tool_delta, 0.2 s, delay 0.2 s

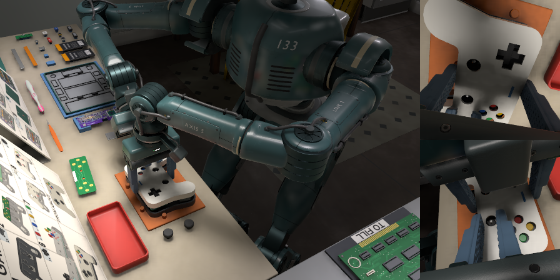R -97 659 717, 41 61 -68, -86 0 -52, 17. L -92 676 669, -1 100 0, -85 -1 -53, 77. Base. Camera 725, 3 64 77, 100 -5 0

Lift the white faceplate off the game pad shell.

R500508440500467500531 L521498480500500500490 B500500500
